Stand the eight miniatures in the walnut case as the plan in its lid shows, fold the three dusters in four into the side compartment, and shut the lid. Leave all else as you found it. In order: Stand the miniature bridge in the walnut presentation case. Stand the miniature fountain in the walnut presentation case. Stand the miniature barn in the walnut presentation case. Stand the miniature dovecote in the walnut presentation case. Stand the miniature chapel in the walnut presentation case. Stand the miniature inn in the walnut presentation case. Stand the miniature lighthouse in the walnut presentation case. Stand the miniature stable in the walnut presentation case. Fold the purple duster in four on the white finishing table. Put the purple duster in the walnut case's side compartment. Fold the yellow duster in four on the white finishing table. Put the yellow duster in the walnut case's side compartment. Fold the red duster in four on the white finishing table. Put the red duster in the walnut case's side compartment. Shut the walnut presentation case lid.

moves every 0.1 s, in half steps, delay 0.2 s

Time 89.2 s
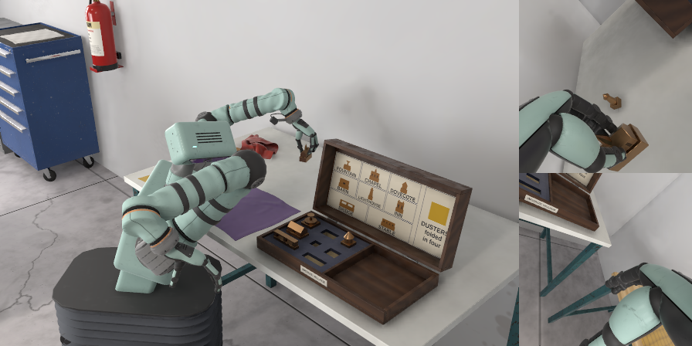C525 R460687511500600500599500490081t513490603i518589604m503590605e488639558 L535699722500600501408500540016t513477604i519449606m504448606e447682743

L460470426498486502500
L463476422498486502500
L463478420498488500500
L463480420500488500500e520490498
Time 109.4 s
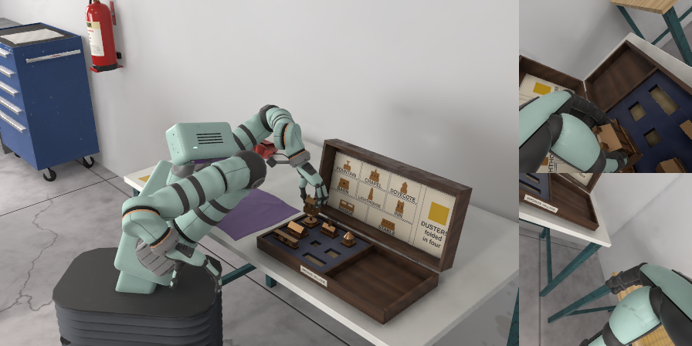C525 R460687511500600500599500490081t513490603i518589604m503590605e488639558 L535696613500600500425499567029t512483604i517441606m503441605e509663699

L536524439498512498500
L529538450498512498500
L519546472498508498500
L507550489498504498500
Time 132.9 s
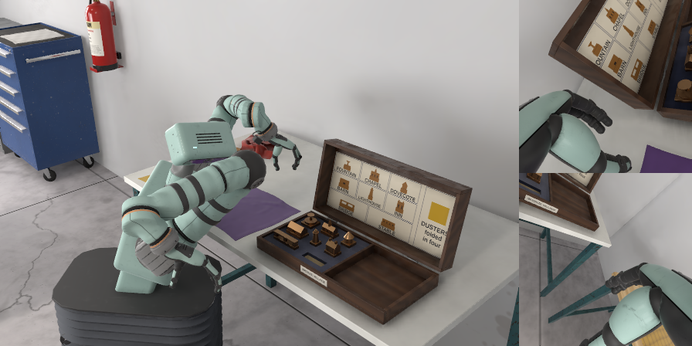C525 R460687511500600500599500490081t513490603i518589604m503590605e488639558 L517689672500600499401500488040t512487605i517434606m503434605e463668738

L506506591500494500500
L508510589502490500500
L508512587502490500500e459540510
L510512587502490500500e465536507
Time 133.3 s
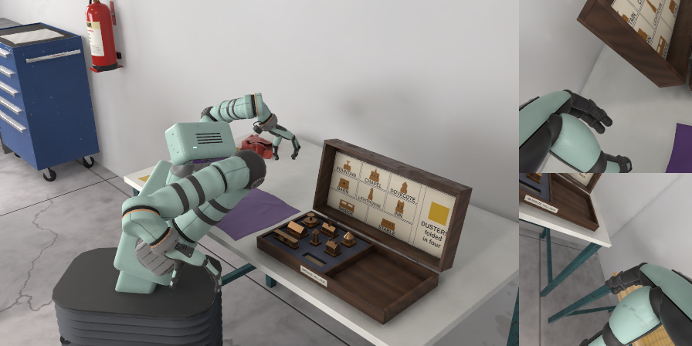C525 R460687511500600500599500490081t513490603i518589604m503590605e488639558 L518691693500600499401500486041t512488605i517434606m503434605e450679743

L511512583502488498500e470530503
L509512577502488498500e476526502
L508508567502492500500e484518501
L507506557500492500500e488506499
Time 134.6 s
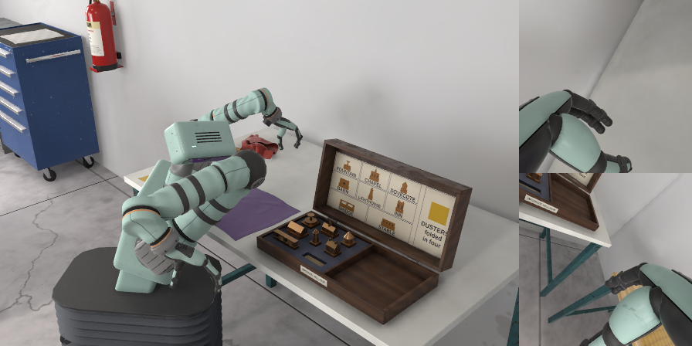C525 R460687511500600500599500490081t513490603i518589604m503590605e488639558 L522697725500600500404500474041t512488605i517434606m503434605e438688744

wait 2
L496496498
hold
B500499501
L498496498 B496494511
B489483528
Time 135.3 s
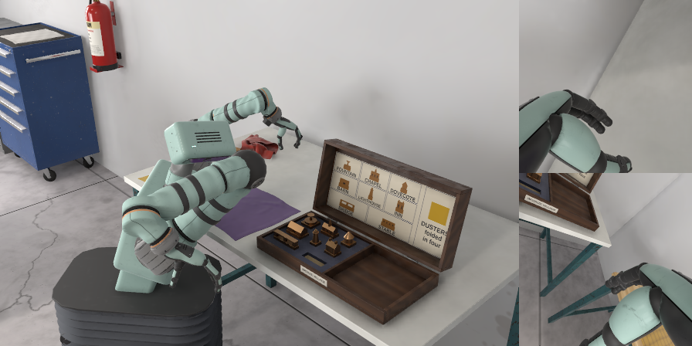C525 R460687511500600500599500490081t513490603i518589604m503590605e488639558 L522696725500600500404500473041t512488605i517434606m503434605e438688744

B483473544
B480467554
B480466555
B482470548
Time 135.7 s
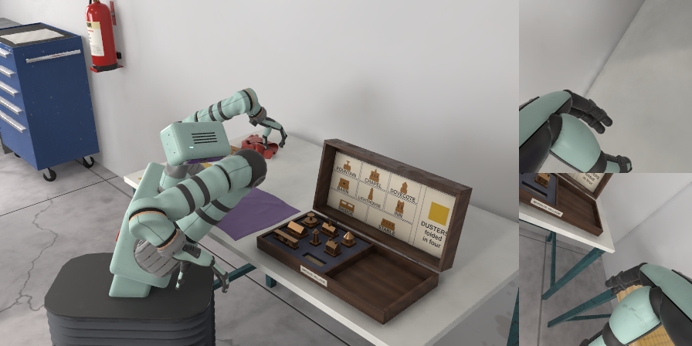C525 R464687509500600500600500502081t513490603i518589604m503590605e487639558 L500696728501600500407501462041t512488605i517434606m503434605e415688737

B487479534
B494491516
hold
hold
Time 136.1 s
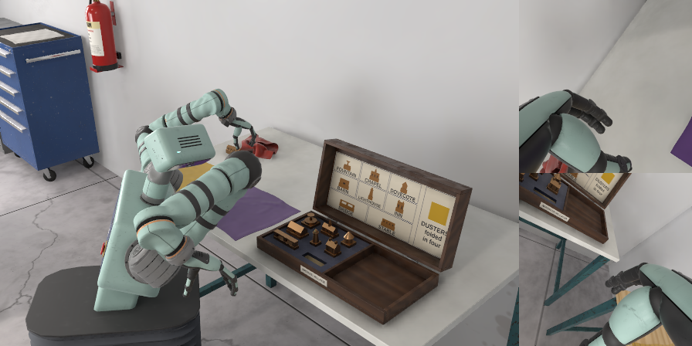C525 R469687506500600500599500512081t513490603i518589604m503590605e486640559 L482696727501600500412501453041t512488605i517434606m503434605e397687728

hold
hold
hold
hold
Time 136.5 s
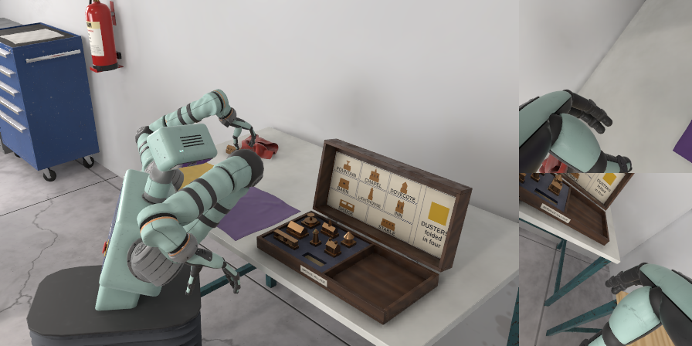C525 R469687507500600500599500512081t513490603i518589604m503590605e486639559 L482696729501600500412500453041t512488605i517434606m503434605e396688729

hold
hold
hold
L495498510500498500500
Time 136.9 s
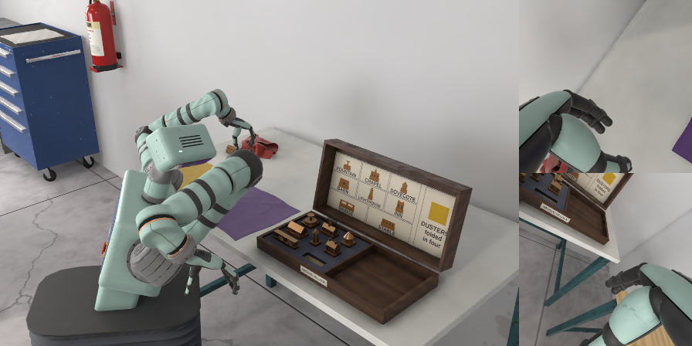C525 R469687507500600500599500512081t513490603i518589604m503590605e486639559 L482696728500600500412500453041t512488605i517434606m503434605e396688729

L492500525500496500500
L488502541500492500500
L485504557500490500500e494508497
L483506573502488500500e498516500
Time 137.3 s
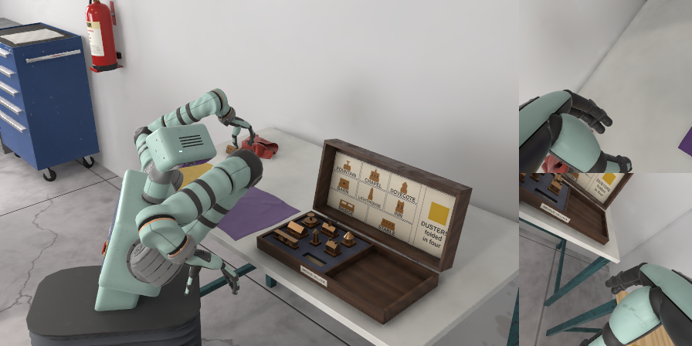C525 R469687507500600500599500512081t513490603i518589604m503590605e486639559 L481697734500600499414500450041t512488605i517434606m503434605e395688728

L481506583502486500500
L480506587502484500500
L478508586502484500500e500502500
L480510589502484500500e508504503
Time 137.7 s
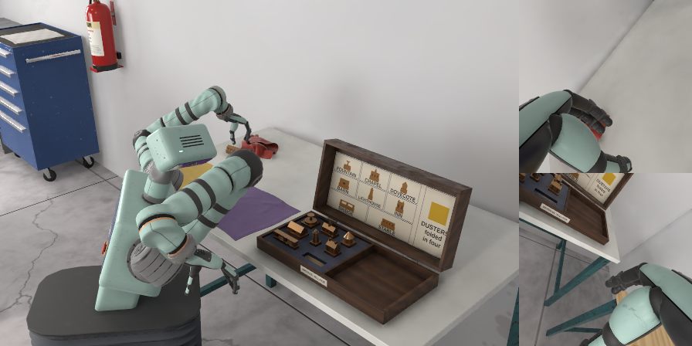C525 R469687507500600500599500512081t513490603i518589604m503590605e486639559 L477699752500600499419499441041t512488605i517434606m503434605e394690728

L480512589502484500500e508490503
L480514587502484500500
L480518585504484498500
L481524577504484498500
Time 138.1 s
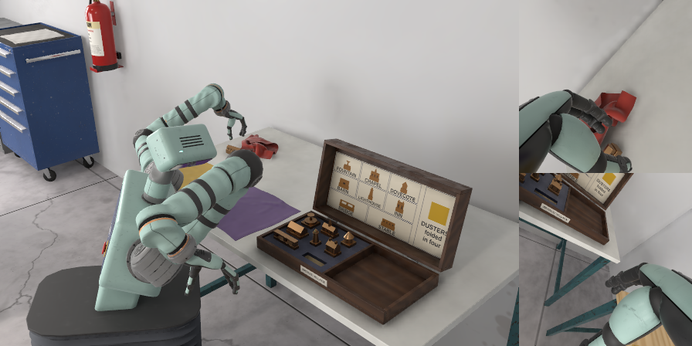C525 R469687507500600500599500512081t513490603i518589604m503590605e486639559 L473703772500600499426499432041t512488605i517434606m503434605e395689728

L484526567502486500500
L487522555502490500500e518502506
L490518543502492500500
L493514532504492500500
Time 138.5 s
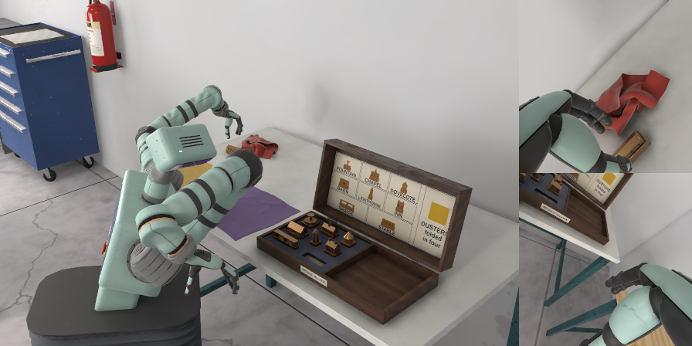C525 R469687507500600500599500512081t513490603i518589604m503590605e486639559 L470709787500600499433499425041t512488605i517434606m503434605e398689729

L494508522
L495502510
L498496502500498498500
hold
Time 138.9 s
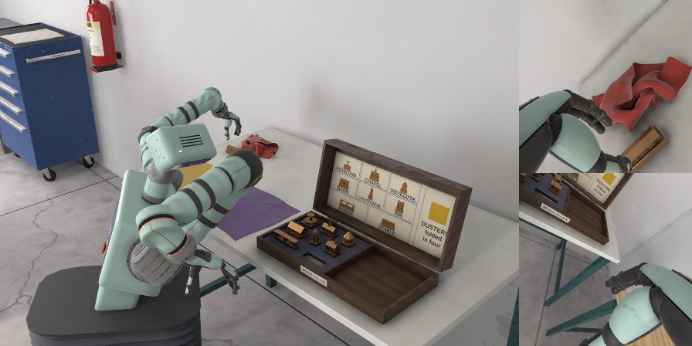C525 R469687507500600500599500512081t513490603i518589604m503590605e486639559 L469712793500600500436500423041t512488605i517434606m503434605e399688729

hold
L500502496t500499500
L502510496t500498500i500502500m500502500
L504520496500502500500t501495499i500504499
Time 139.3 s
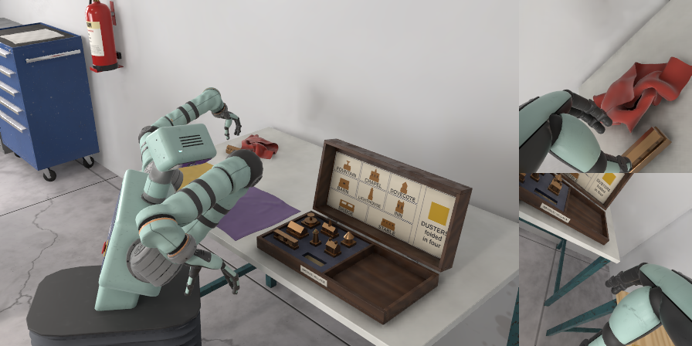C525 R469687507500600500599500512081t513490603i518589604m503590605e486639559 L469712793500600500437500423041t512488605i517434606m503434605e399688729

L505526494t500498500i500503500
L505530494t500497500i500502500
L502530496t500492499i500505499m500503499
L500528498500502500500t500498500i500502500m500501500
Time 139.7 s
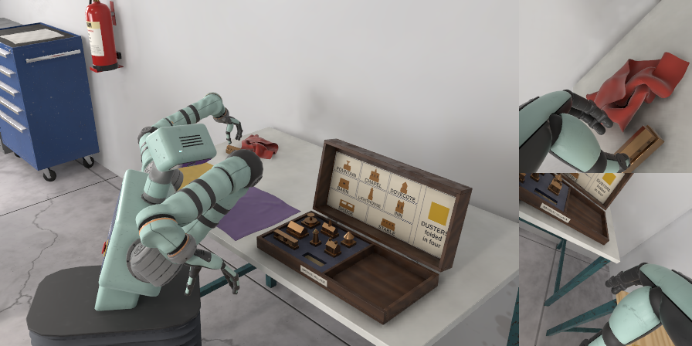C525 R469687507500600500599500512081t513490603i518589604m503590605e486639559 L471719792500600500436500423036t513485605i517437605m503436605e398689729

L498522498i500499500m500502500
L498516498500500500500t500503500
L498510498t500502500i500499500
L498502496
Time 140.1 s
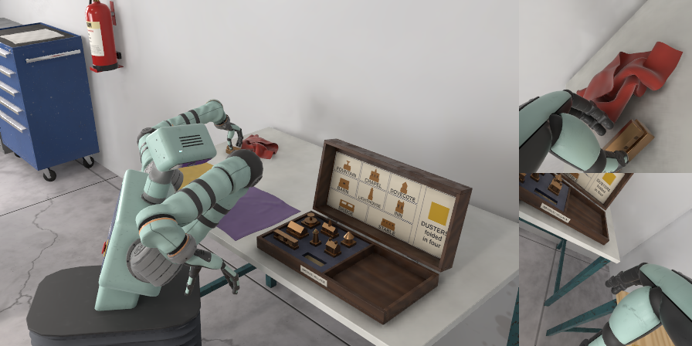C525 R469687507500600500599500512081t513490603i518589604m503590605e486639559 L471725792500600500436500423031t513482604i517438605m503438605e398690729

hold
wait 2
Lt500495500i500505500m500505500
hold
hold
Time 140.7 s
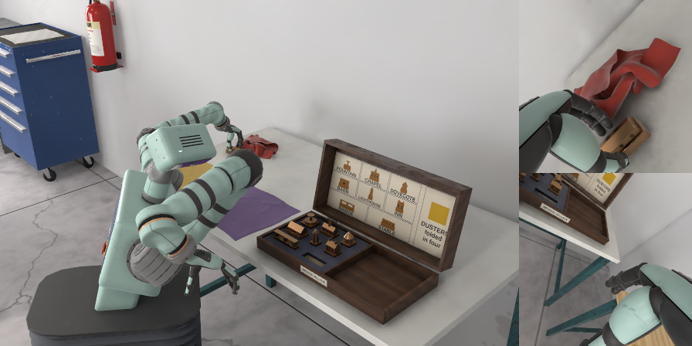C525 R469687507500600500599500512081t513490603i518589604m503590605e486639559 L471726792500600500436500423032t513483604i517438605m503438605e398690729

L498496498t500496500i500505500m500505500
Lt500497500i500505500m500505500
Lt500496500i500505500m500505500
Lt500496500i500505500m500505500
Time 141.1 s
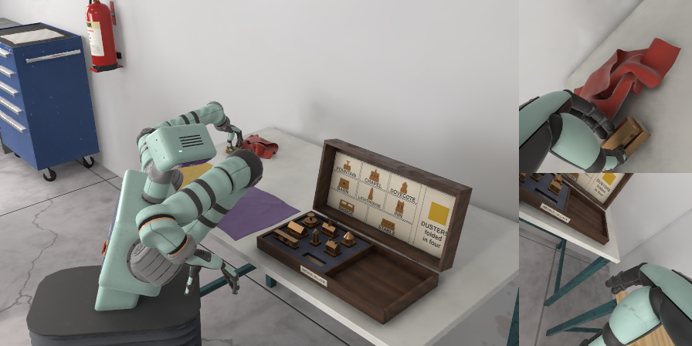C525 R469687507500600500599500512081t513490603i518589604m503590605e486639559 L471726792500600500436500423020t513478604i517444605m503444605e398690729

Lt500501500i500505500m500505500
Lt500499500i500501500m501500500
Lt500493498i500504498m500502498
Lt501485496i500506497m500503498
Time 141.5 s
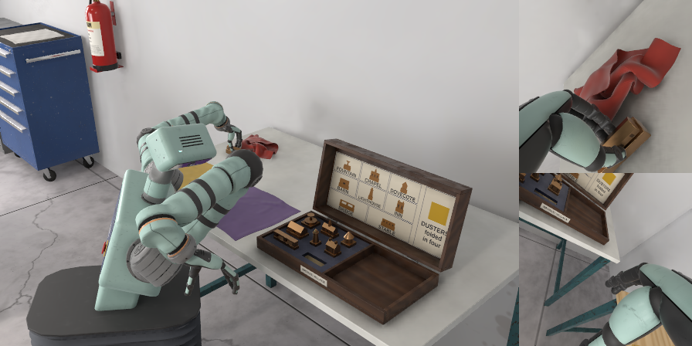C525 R469687507500600500599500512081t513490603i518589604m503590605e486639559 L471726792500600500436500423016t513477605i517449606m504449606e398690729

Lt502482494i500509496m500505498
hold
hold
L498486498i499509497
L496474496t501485495m500506498
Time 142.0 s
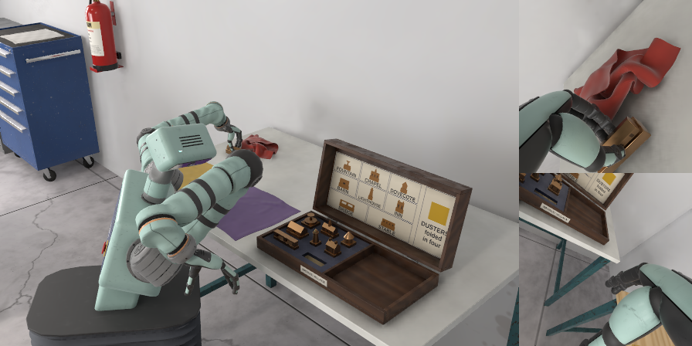C525 R469687507500600500599500512081t513490603i518589604m503590605e486639559 L471726792500600500436500423013t513475604i518449605m503448605e398690729

L497460494
L497448488
L502438474502504500500
L510436461502508500500
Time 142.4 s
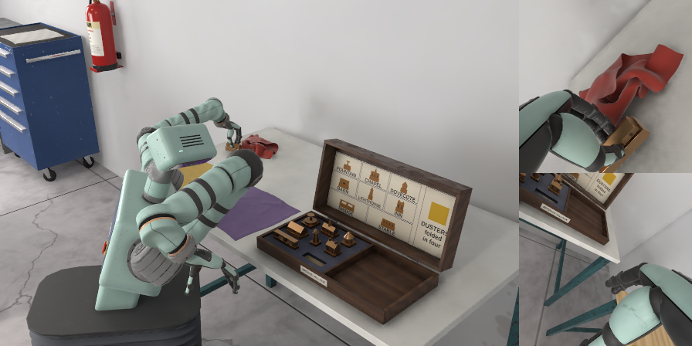C525 R469687507500600500599500512081t513490603i518589604m503590605e486639558 L470719791500600500436500423013t513474604i517449605m503449605e397689729

L521450442500510500500e502498500
L529466428500512500500e500502500
L531472422500516500500
L531472422498516500500
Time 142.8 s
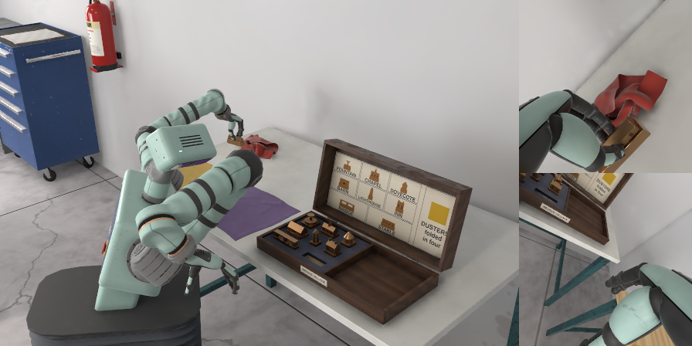C525 R469687507500600500599500512081t513490603i518589604m503590605e486639559 L475710780500600501430501428013t513474604i517449605m503449605e396688729

L531474420498516500500e510494503
L531474420498516500500e510496503
L531474422498516500500e512490503
L531474422500514500500e516484503
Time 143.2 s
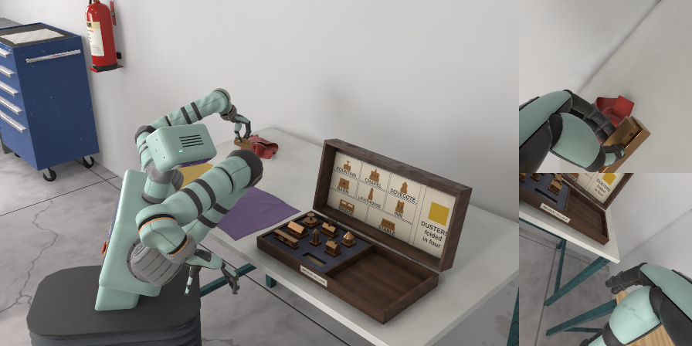C525 R469687507500600500599500512081t513490603i518589604m503590605e486639559 L482705763500600501422501437013t513474604i517449605m503449605e397687729

L531474420500514500500e524488506
L531474420498516500500
L531472420498516500500
L531474420498516500500
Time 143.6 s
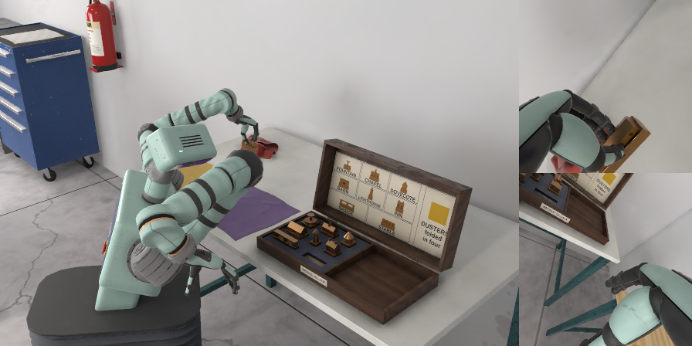C525 R469687507500600500599500512081t513490603i518589604m503590605e486639559 L489701747500600501416501446013t513474604i517449605m503449605e400685729

L531476422500514500500
L529478420500512500500
L525480420498510500500
L521482418498510500500
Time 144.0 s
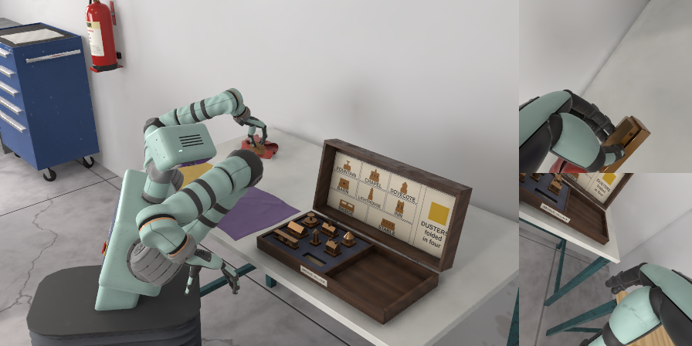C525 R469687507500600500599500512081t513490603i518589604m503590605e486639559 L496697730500600501411500455013t513474604i517449605m503449605e406679730

L519484417500508500500
L519486417500506500500
L521484418498506500500
L519484417498506500500
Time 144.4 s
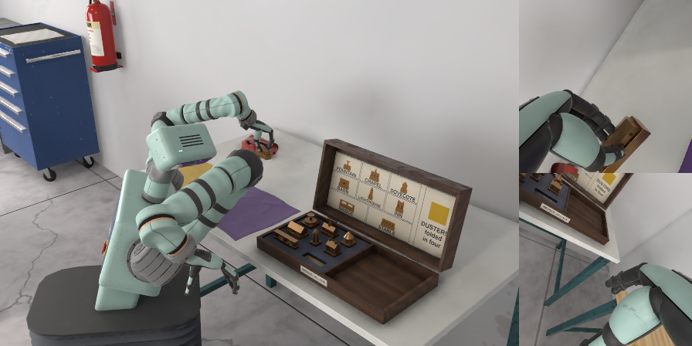C525 R469687507500600500599500512081t513490603i518589604m503590605e486639559 L501695712500600501408500460013t513474604i517449605m503449605e414674730

L519486417500504500500
L519486417500504498500
L520486415500506500500t501486496m501506497
L520486415500506500500e558462479
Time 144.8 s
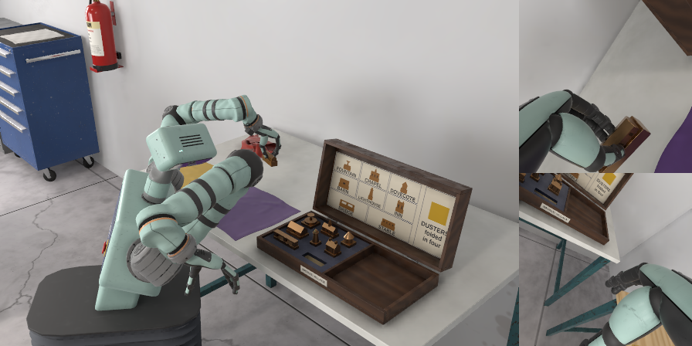C525 R469687507500600500599500512081t513490603i518589604m503590605e486639559 L506693695500600501407500463013t513474604i517449605m503449605e425668728

L517488417e557460473
L515488417e557462471
L512492415e559462465
L510494415498498500500e560460459
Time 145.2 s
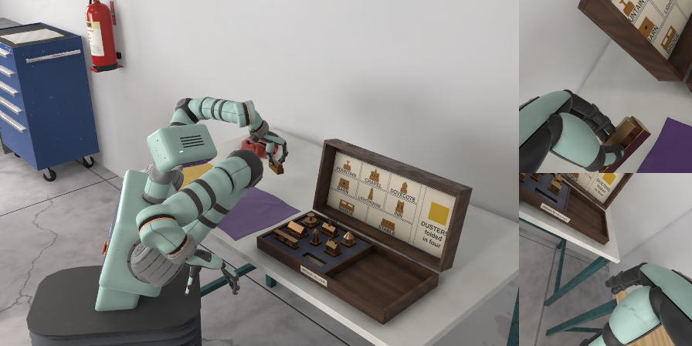C525 R469687507500600500599500512081t513490603i518589604m503590605e486639559 L511692677500600501406500466013t513475604i517449605m504449605e438659723

L508494414498496500500e559460451
L506496416500494500500
L506496416500492500500
L507496416500492498500
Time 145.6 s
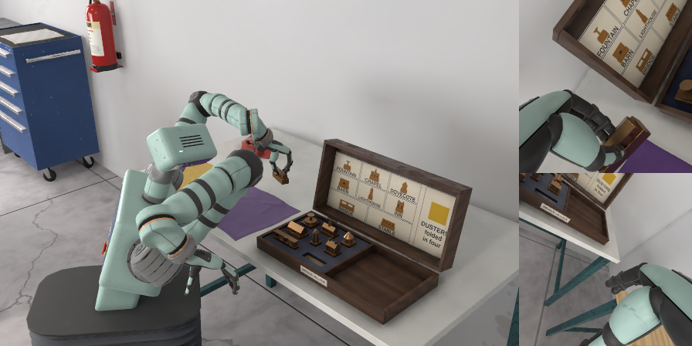C525 R469687507500600500599500512081t513490603i518589604m503590605e486639559 L513692658500600501407500463013t513475604i517449605m504449605e450650712

L507498416500492498500
L509498417498492500500
L513500417498492500500
L517504417500492500500
